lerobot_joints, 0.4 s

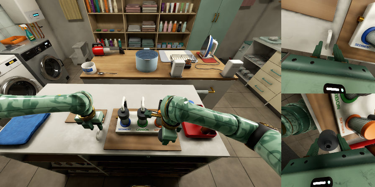R joints 53 31 -68 125 111 -137 -129, 326 -107 116, 1 -1 -100, 99 -12 1, 56. L joints 83 53 -105 117 97 -85 92, 382 234 76, 1 0 -100, -1 -100 0, 36. Torso joints 410. Base. Head 0 45. Camera 124 1 590, 71 0 -71, 1 -100 0
{"right_j1.pos": 52.9, "right_j2.pos": 31.3, "right_j3.pos": -68.5, "right_j4.pos": 125.4, "right_j5.pos": 110.8, "right_j6.pos": -136.8, "right_j7.pos": -129.0, "right_grip.pos": 51, "left_j1.pos": 83.1, "left_j2.pos": 52.8, "left_j3.pos": -105.5, "left_j4.pos": 116.6, "left_j5.pos": 96.8, "left_j6.pos": -85.1, "left_j7.pos": 91.9, "left_grip.pos": 32, "t1.pos": 410.0, "forward.pos": 0.0, "left.pos": 0.0, "turn_left.pos": 0.0, "pan.pos": 0.4, "tilt.pos": 45.0}

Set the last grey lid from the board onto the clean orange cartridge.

{"right_j1.pos": 62.4, "right_j2.pos": 28.8, "right_j3.pos": -63.7, "right_j4.pos": 117.2, "right_j5.pos": 125.0, "right_j6.pos": -143.0, "right_j7.pos": -141.2, "right_grip.pos": 42, "left_j1.pos": 83.0, "left_j2.pos": 52.7, "left_j3.pos": -105.4, "left_j4.pos": 116.4, "left_j5.pos": 96.8, "left_j6.pos": -85.0, "left_j7.pos": 91.8, "left_grip.pos": 32, "t1.pos": 410.6, "forward.pos": 0.0, "left.pos": 0.0, "turn_left.pos": 0.0, "pan.pos": 0.3, "tilt.pos": 45.1}
